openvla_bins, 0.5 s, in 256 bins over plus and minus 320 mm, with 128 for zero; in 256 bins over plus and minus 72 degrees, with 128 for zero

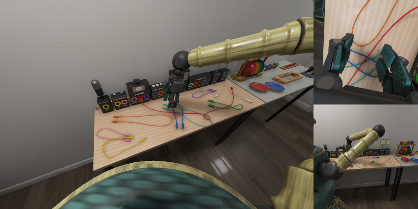R 78 -16 611, -15 77 62, -28 -64 72, 56. Base. Head 5 46. Camera 1415, 0 -70 -72

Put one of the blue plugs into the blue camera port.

142 138 122 133 87 90 128 128 128 128 128 128
